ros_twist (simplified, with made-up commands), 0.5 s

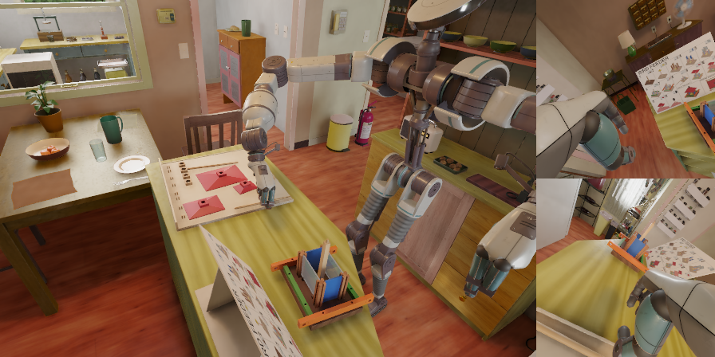R 670 -65 62, 8 2 -100, 17 98 3, 26, tips 24 24 134, 25 87 135, 8 54 93. L 579 632 348, 0 0 -100, -98 -20 0, 15, tips 21 -33 153, 23 -83 155, 8 -54 93. Base. Camera 1108 766 822, -40 -72 -56, -88 47 2

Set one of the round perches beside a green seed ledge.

right_twist: {linear: {x: -0.007, y: -0.085, z: -0.021}, angular: {x: -0.02, y: 0.10, z: -0.02}}
right_gripper: {position: 0.009}
right_thumb: {thumb_x: 0.000, thumb_y: 0.018, thumb_z: 0.001}
right_index: {index_x: 0.001, index_y: -0.012, index_z: 0.001}
right_middle: {middle_x: 0.000, middle_y: 0.000, middle_z: 0.000}
left_twist: {linear: {x: 0.000, y: 0.000, z: 0.000}, angular: {x: 0.00, y: 0.00, z: 0.00}}
left_gripper: {position: 0.015}
left_thumb: {thumb_x: 0.000, thumb_y: 0.000, thumb_z: 0.000}
left_index: {index_x: 0.000, index_y: 0.000, index_z: 0.000}
left_middle: {middle_x: 0.000, middle_y: 0.000, middle_z: 0.000}
cmd_vel: {linear: {x: 0.000, y: 0.000}, angular: {z: 0.000}}
